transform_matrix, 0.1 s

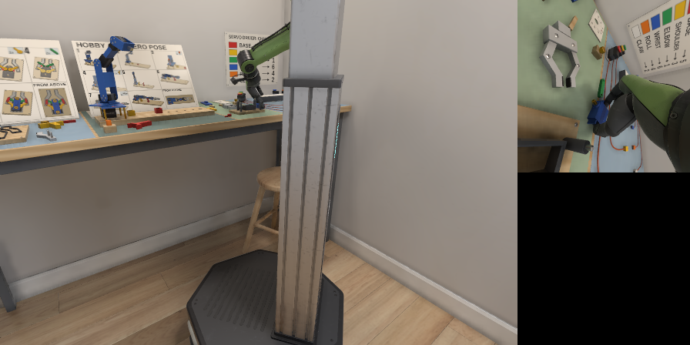R 184 -530 818, -42 -25 -87, 52 -86 0, 24, tips 15 18 125, 15 70 126, 6 44 75, -10 40 66. Base. Camera -180 692 990, 27 -89 -37, -96 -29 0
matrix: 0.746 0.516 -0.422 0.184 0.450 -0.857 -0.252 -0.530 -0.491 -0.002 -0.871 0.818; gripper: 0.024; thumb: 0.015 0.018 0.125; index: 0.015 0.070 0.126; middle: 0.006 0.044 0.075; ring: -0.010 0.040 0.066
base: 0.000 0.000 0.000

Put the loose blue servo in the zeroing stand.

gripper: 0.007; thumb: 0.016 0.035 0.121; index: 0.017 0.053 0.121; middle: 0.006 0.044 0.072; ring: -0.010 0.040 0.063
